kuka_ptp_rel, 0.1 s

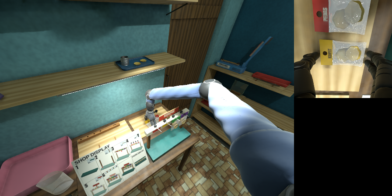R joints 79 28 -108 78 -66 -5 -60, 829 -180 32, -1 -1 -100, -93 -36 2, 140, tips 0 -83 177, 15 80 179, -15 80 179. Torso joints 860. Base. Head -11 37. Camera 144 -22 909, 78 -14 -61, -18 -98 0

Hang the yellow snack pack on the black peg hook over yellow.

GRIP(131.1)
SET_thumb({thumb_x 0.0, thumb_y 3.0, thumb_z 0.0})
SET_index({index_x 0.0, index_y -2.0, index_z -0.9})
SET_middle({middle_x 0.0, middle_y -3.4, middle_z -0.9})
